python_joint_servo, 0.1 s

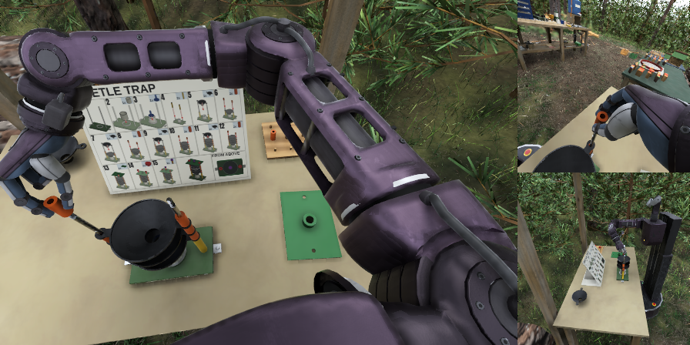R joints 92 5 -86 85 124 -60 -9, 365 191 314, -45 3 -89, 0 100 3, 10, tips 13 27 105, 20 49 105, 4 50 105, -8 36 47, -18 35 42. Torso joints 662. Base. Camera 116 -27 630, 51 -20 -84, -37 -93 0
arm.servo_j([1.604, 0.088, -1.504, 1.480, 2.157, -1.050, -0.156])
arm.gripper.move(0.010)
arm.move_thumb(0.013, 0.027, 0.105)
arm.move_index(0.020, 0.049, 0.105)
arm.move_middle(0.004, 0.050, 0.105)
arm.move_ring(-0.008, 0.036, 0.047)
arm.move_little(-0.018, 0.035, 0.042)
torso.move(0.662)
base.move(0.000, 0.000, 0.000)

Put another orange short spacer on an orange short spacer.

arm.servo_j([1.590, 0.086, -1.510, 1.477, 2.148, -1.044, -0.163])
arm.gripper.move(0.000)
arm.move_thumb(0.013, 0.039, 0.101)
arm.move_index(0.018, 0.045, 0.103)
arm.move_middle(0.004, 0.043, 0.102)
arm.move_ring(-0.008, 0.036, 0.046)
arm.move_little(-0.017, 0.035, 0.043)
